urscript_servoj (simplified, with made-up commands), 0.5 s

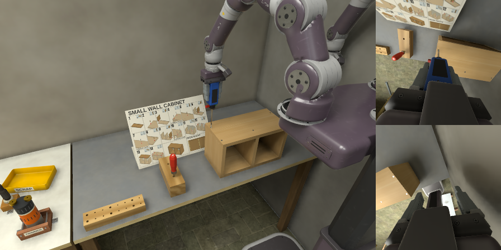R joints 15 7 50 94 0 29 -3, 379 -275 1178, -1 0 -100, -20 -98 0, 80. L joints 11 29 29 87 0 37 -10, 457 265 1176, -4 0 -100, 1 -100 0, 46. Torso joints 987. Base. Camera -353 691 1659, 77 -29 -57, -37 -93 -2
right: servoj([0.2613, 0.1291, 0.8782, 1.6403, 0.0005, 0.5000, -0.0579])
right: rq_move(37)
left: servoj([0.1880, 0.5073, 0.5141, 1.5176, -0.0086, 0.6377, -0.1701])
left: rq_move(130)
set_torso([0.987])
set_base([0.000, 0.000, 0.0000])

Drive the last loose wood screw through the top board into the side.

right: servoj([0.2591, 0.1299, 0.8757, 1.6381, -0.0006, 0.5044, -0.0548])
left: servoj([0.1900, 0.5267, 0.5242, 1.5124, -0.0036, 0.6184, -0.1846])
left: rq_move(156)
set_torso([0.986])
set_base([0.000, 0.000, 0.0002])
